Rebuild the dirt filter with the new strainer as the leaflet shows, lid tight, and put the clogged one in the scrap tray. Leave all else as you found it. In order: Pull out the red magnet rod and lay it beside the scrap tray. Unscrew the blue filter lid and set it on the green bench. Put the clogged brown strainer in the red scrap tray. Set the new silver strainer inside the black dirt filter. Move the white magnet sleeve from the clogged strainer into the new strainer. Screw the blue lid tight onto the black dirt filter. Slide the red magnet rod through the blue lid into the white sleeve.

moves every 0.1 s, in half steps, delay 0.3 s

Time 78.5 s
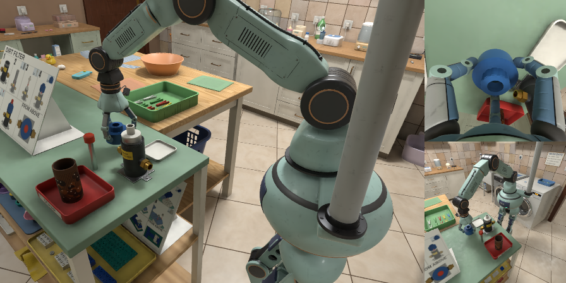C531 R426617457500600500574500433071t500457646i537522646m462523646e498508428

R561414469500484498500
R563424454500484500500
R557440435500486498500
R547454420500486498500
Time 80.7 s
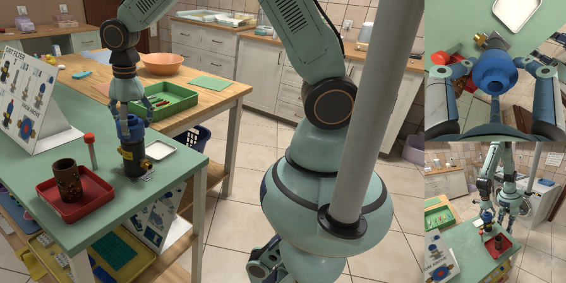C531 R447598425500600500589501454071t500457646i537522646m462522646e516483411

R500508500
R500508500
R500508500
R500508500i464477483
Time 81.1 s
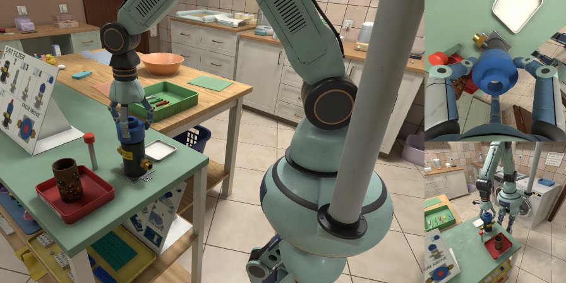C531 R447600425500600500589501454071t500457646i537522646m462522646e515484412

R500510500
R500510500
R500508500
Ri463478483m538478483
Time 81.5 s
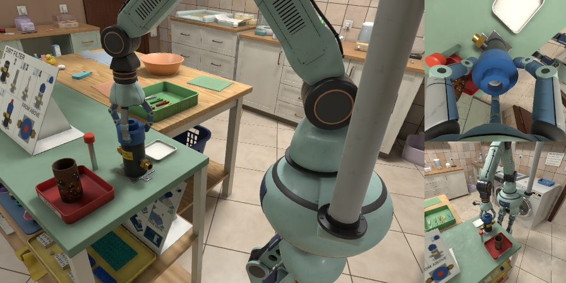C531 R447602425500600500589500454071t500457646i537522646m462522646e514485412

hold
hold
R498504498500532500500
R500504498500568500500
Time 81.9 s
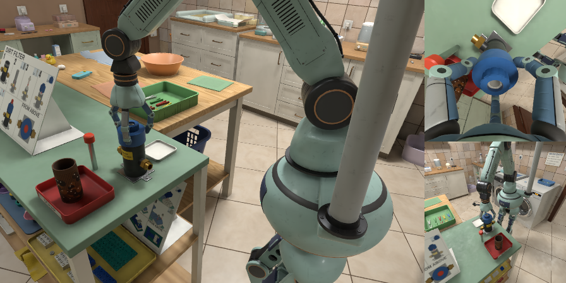C531 R447603425500600500589500454070t500457646i537522646m463522646e514485412

R500502498500594500500
R500504498500606500500
R500504498500612500500i462479483m536477484
R500504498500614498500
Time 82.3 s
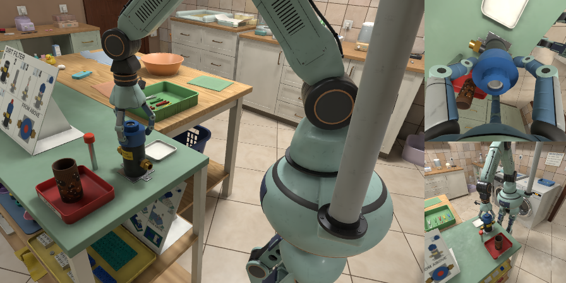C531 R447603425500600500562500421071t500457646i538521646m463523646e514485412

R500504498500616498500
R500504498500616498500
R500504498500616500500
R500504498500614498500
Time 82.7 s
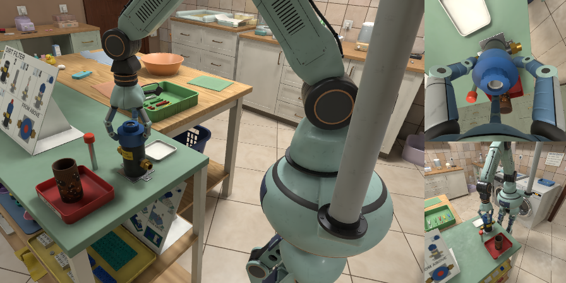C531 R447603425500600500471500404071t500457646i537521646m463522646e514485412

R498504498500612498500
R498504498500612498500
R500504498500616498500
R500504498500614498500
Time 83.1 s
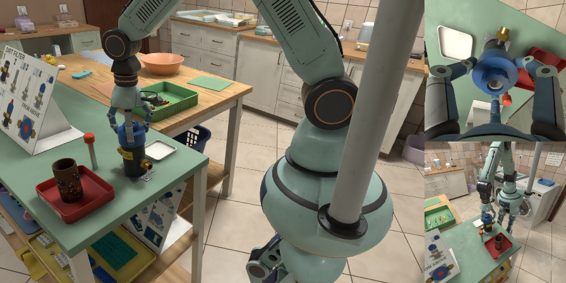C531 R447603425499600500409500459071t500457646i537521646m463522646e514485412

R498504498500614500500
R498504498498612500500
R500504498498614500500
R498504500498616498500
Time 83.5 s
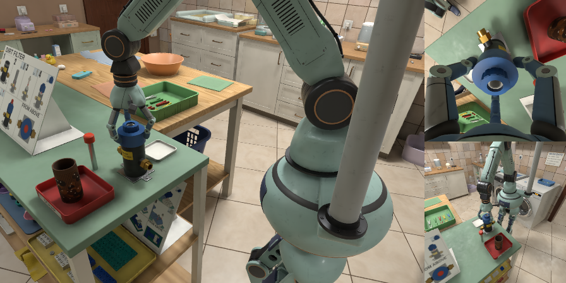C531 R447603425499600501409499541071t500457646i537522646m462522646e514485412

R498504498498614498500
R500502498500614500500
R500504498500612500500
R498504498498612500500
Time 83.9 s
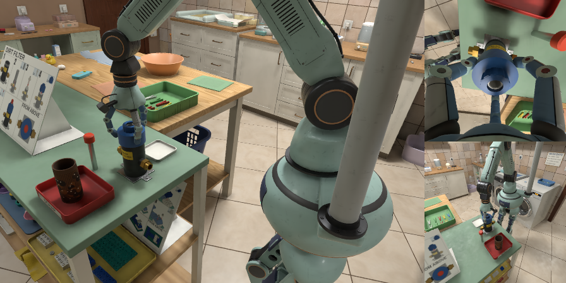C531 R447603425500600500462500592071t500457646i537522646m462522646e514485412

R498502500498612500500i462479483m536476484
R500502500500614500500
R500504498500614500500
R500504498500612502500
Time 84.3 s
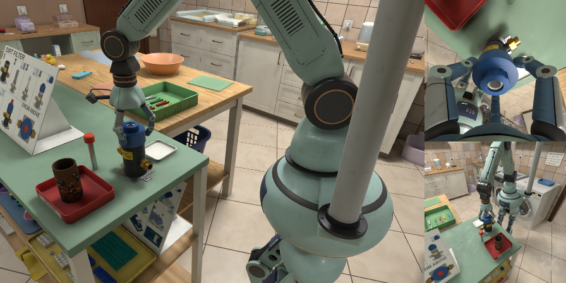C531 R447603425500600500544500590071t500457646i537522646m462522646e513486412

R500502498500598502500
R500504498500580500500t500523494i471483489m529482490
R498504498500548500500t500508498i489494498m510493498
Rt500499500i501501500m499500500
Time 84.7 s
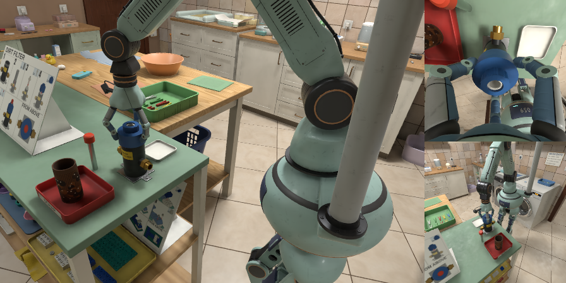C531 R447604425500600501595500530071t500457646i537522646m462522646e514485412

Rt500497500i502502500m497501500
Rt500495500i503502500m496502500
R500502500t500493500i505503500m495502500
Rt500495500
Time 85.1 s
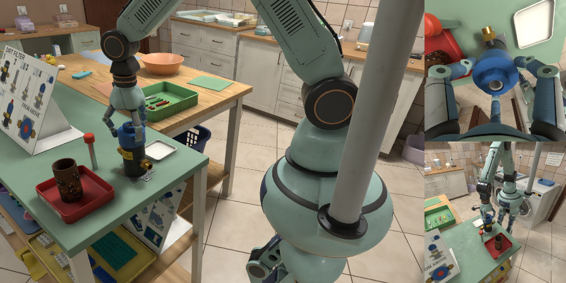C531 R447604425500600500600500509075t500455646i540523646m461524646e513486412

Ri503501500
R500500500500494500500i501500500m499500500
R500500500500466500500i500499500
R500500500500434500500
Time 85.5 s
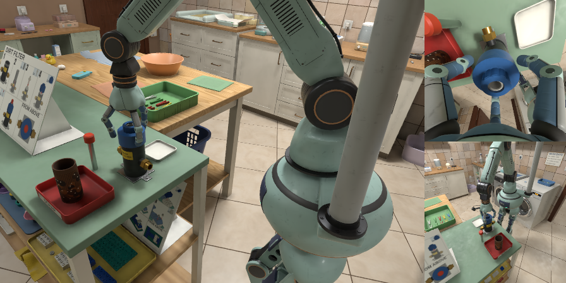C531 R447604425500600501600500509086t500449646i544526646m456526646e513486412

R500500500500410500500
R500500500498394500500
R500500500498388500500
R500500500500386500500
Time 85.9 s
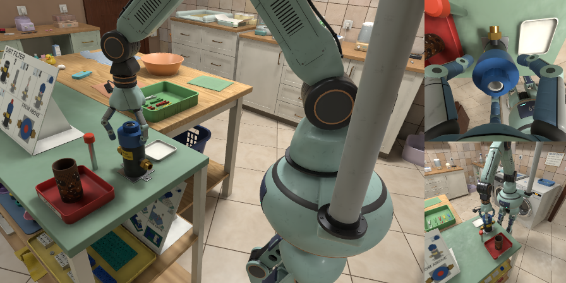C531 R447604425500600501580500560086t500449646i544525646m456525646e513486412

R502500500500384502500
R502500500500384500500
R500500500500384500500
R498500500500384500500
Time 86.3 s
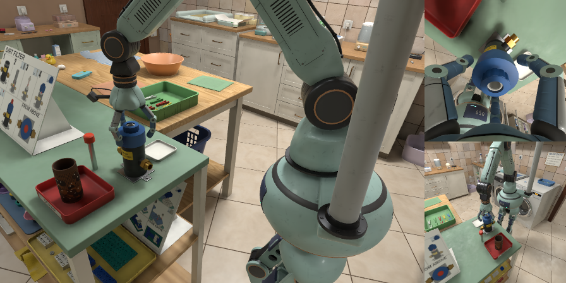C531 R447604425500600500517500599086t500449646i544525646m456525646e513486412

R500500500500386500500
R500500500500386500500
R500500500500386500500
R500500500500384500500
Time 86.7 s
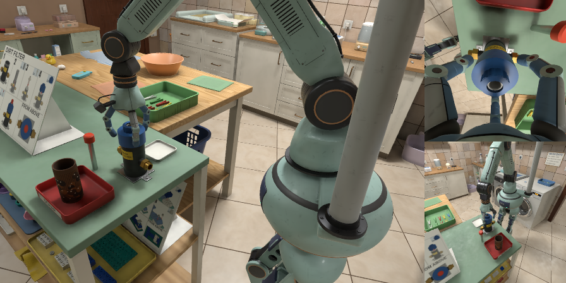C531 R447604425500600500427500569086t500449646i544525646m456525646e513486412

R500500500500384500500
R500500500500384500500
R500500500500386500500
R500500500500386500500
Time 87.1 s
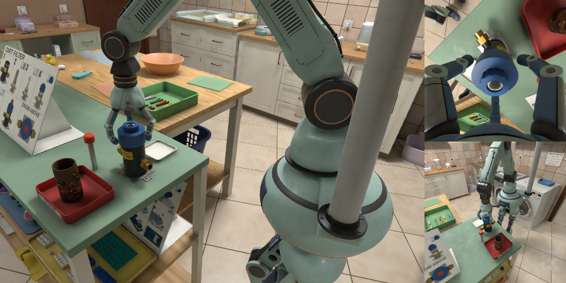C531 R447604425500600500400500499086t500449646i544525646m456525646e513486412

R500500500500384500500
R500500500500386500500
R500500500500400500500
R500500500500420500500t500506500i495497500m505497500
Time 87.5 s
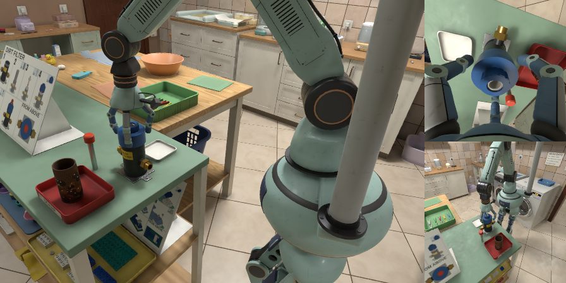C531 R447604425500600500436500423086t500449646i544525646m456525646e514486412

R500500500500454500500t500512500i489494500m511494500
R500500500500484500500t500512500
Rt500500501i497499500m503498500
Rt500511498i486491497m513492497
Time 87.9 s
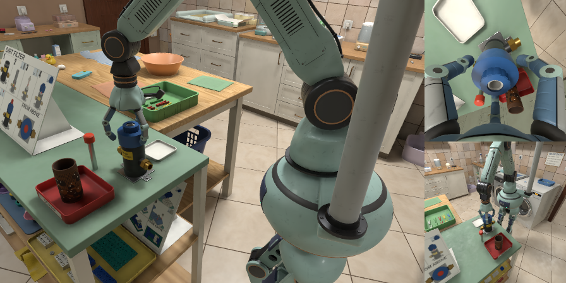C531 R447604425500600500490500400074t500455646i539523647m461522646e513486412

Rt500524494i472483490m528484491
Rt500533489i462477482m538478483
hold
Ri463478483
hold
Rt500531490
R500500498500506500500
R500500498500532500500
